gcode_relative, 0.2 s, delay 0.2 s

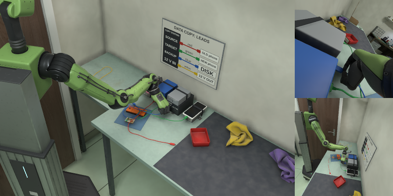R 406 -579 19, 4 -3 -100, -62 -79 0, 0, tips 16 38 106, 19 52 109, 6 43 70, -10 41 62. Base. Camera -966 -794 1305, 74 17 -65, 23 -97 1

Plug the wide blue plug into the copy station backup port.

G91 G1 X-3.6 Y1.9 Z0.0 A-0.1 B0.3 C0.0 S0.4
M100 (thumb) 0.0 1.1 0.0
M100 (index) 0.0 -1.0 -1.0
M100 (middle) 0.0 -1.0 -1.1
M100 (ring) 0.0 0.0 -1.1
